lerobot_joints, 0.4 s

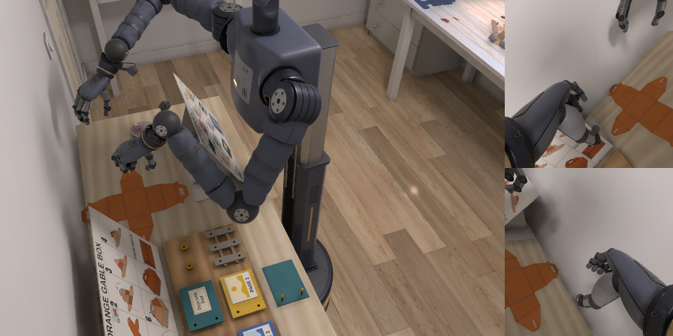R joints 94 72 -107 118 59 -34 36, 532 -253 299, 17 8 -98, 88 44 19, 60, tips 15 10 124, 21 84 126, 4 85 125, -12 85 122, -27 89 109. L joints 27 7 -31 124 15 -101 20, 474 27 294, 5 -9 -99, -92 39 -8, 36, tips 16 -10 117, 16 -80 113, 6 -43 74, -10 -40 66, -21 -39 60. Torso joints 836. Base. Camera 547 1070 1271, -28 -65 -71, -92 40 -1
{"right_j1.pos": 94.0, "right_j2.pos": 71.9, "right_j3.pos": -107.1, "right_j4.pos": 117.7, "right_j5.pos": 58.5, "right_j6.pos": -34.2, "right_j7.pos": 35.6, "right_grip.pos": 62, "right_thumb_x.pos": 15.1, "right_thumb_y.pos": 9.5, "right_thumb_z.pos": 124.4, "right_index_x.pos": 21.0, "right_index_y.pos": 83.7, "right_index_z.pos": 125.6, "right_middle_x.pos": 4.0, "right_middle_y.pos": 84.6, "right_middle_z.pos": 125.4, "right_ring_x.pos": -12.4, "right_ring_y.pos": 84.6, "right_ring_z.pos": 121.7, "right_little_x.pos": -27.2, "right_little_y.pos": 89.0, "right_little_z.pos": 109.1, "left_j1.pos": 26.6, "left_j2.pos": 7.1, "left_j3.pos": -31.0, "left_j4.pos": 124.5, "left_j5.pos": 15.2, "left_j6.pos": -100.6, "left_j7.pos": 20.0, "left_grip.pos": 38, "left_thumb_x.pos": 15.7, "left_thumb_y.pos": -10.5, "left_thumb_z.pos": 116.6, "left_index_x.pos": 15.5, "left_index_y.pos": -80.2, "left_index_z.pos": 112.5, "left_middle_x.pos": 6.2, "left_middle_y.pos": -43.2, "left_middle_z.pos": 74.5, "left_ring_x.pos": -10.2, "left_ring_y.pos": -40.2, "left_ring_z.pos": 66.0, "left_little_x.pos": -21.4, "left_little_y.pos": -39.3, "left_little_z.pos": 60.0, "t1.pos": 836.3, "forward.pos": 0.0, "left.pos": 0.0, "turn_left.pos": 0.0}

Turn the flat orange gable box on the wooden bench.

{"right_j1.pos": 88.5, "right_j2.pos": 67.8, "right_j3.pos": -107.1, "right_j4.pos": 115.4, "right_j5.pos": 49.0, "right_j6.pos": -32.0, "right_j7.pos": 43.6, "right_grip.pos": 38, "right_thumb_x.pos": 15.0, "right_thumb_y.pos": 18.4, "right_thumb_z.pos": 124.4, "right_index_x.pos": 21.0, "right_index_y.pos": 70.8, "right_index_z.pos": 125.7, "right_middle_x.pos": 4.1, "right_middle_y.pos": 72.3, "right_middle_z.pos": 125.4, "right_ring_x.pos": -12.5, "right_ring_y.pos": 72.4, "right_ring_z.pos": 121.8, "right_little_x.pos": -27.3, "right_little_y.pos": 76.6, "right_little_z.pos": 109.0, "left_j1.pos": 23.3, "left_j2.pos": 15.0, "left_j3.pos": -38.1, "left_j4.pos": 123.8, "left_j5.pos": 31.2, "left_j6.pos": -81.1, "left_j7.pos": 9.8, "left_grip.pos": 24, "left_thumb_x.pos": 15.9, "left_thumb_y.pos": -24.0, "left_thumb_z.pos": 108.8, "left_index_x.pos": 16.6, "left_index_y.pos": -69.1, "left_index_z.pos": 109.3, "left_middle_x.pos": 6.2, "left_middle_y.pos": -43.4, "left_middle_z.pos": 71.9, "left_ring_x.pos": -10.0, "left_ring_y.pos": -40.2, "left_ring_z.pos": 64.5, "left_little_x.pos": -20.5, "left_little_y.pos": -39.3, "left_little_z.pos": 57.4, "t1.pos": 836.6, "forward.pos": 0.0, "left.pos": 0.0, "turn_left.pos": 0.0}
